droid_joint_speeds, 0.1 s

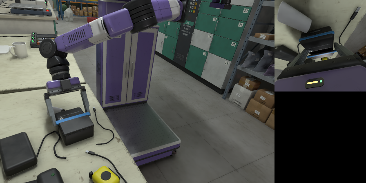R joints 50 90 119 73 -72 -90 -138, 566 -565 50, 60 11 -79, -18 98 0, 110. Torso joints 304. Camera 1123 -610 470, -77 42 -48, 42 90 11

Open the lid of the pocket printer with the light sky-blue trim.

[-0.09, 0.14, -0.11, 0.10, -0.05, -0.11, 0.09, 0.00, 0.000]
